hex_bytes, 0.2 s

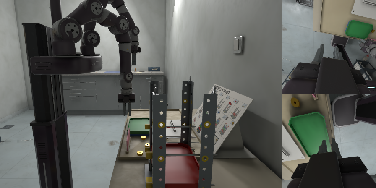R -85 337 1070, 0 100 1, -100 0 1, 18. L -49 57 1374, 0 100 0, 0 0 -100, 34. Base. Camera 444, 0 20 98, 100 1 0

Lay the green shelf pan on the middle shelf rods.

8257DE93A800800800CDD800800800800800800A2B800800800
